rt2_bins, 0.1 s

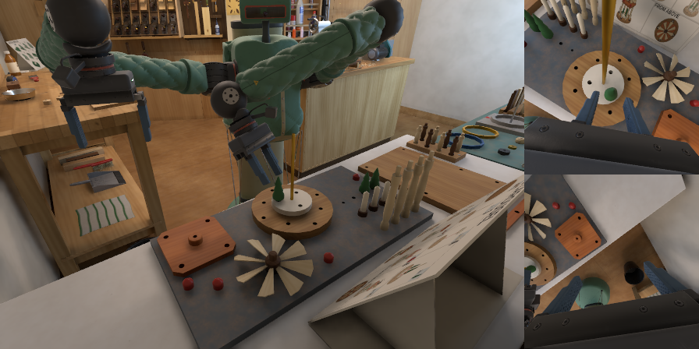R 816 -491 1071, 0 0 -100, 0 -100 0, 110. L 794 -169 927, 42 39 -82, 65 -76 -3, 44. Camera 1395 -320 1287, -85 18 -50, 22 98 -2

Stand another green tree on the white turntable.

0 128 128 128 128 128 128 0 127 131 143 128 128 114 154
